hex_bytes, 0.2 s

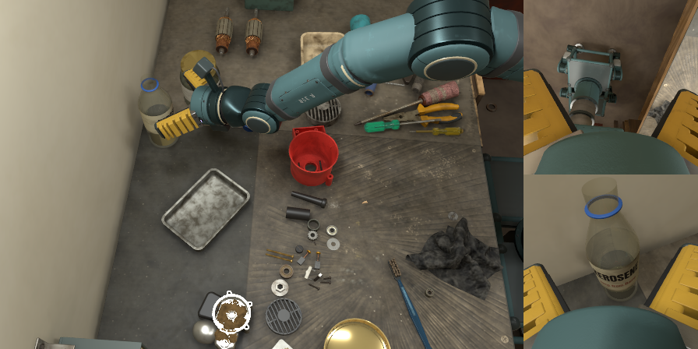R -163 785 592, -88 34 32, 34 0 94, 87. L 650 612 0, 0 100 0, -100 0 7, 87. Camera 921, 0 87 49, 100 0 0

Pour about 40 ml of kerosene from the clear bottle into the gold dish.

79580496D80080080000A800801800800800800009
